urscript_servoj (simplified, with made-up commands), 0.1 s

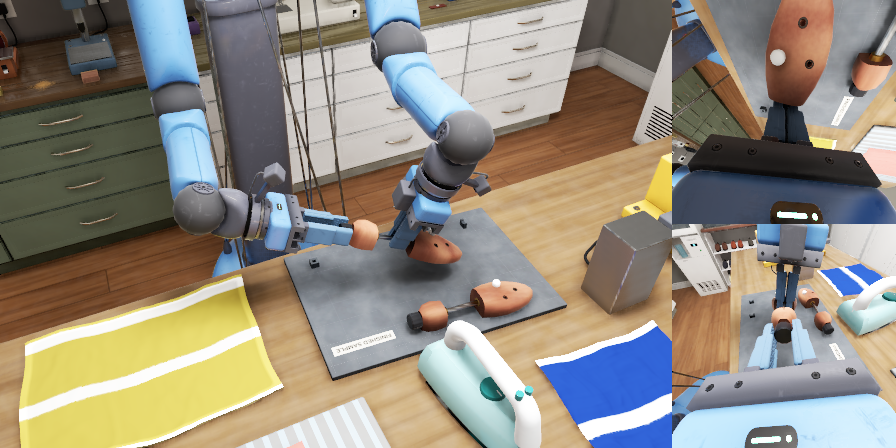R joints 12 2 93 70 -84 91, 515 -96 141, 33 88 -33, 95 -31 11, 24. L joints -17 35 63 20 -108 -90, 549 -7 109, -28 -26 -93, 90 -40 -16, 7. Torso joints 681. Base. Camera 1121 -423 733, -68 36 -64, 49 87 -3
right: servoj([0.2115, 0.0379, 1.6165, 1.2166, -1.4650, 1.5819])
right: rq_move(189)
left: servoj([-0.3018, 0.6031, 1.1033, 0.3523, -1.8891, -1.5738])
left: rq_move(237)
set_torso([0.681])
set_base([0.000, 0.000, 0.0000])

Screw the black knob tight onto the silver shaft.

right: servoj([0.2137, 0.0347, 1.6192, 1.2160, -1.4627, 2.0115])
right: rq_move(255)
left: servoj([-0.3009, 0.6033, 1.1079, 0.3534, -1.8946, -1.5785])
left: rq_move(255)
set_base([0.000, 0.000, 0.0003])
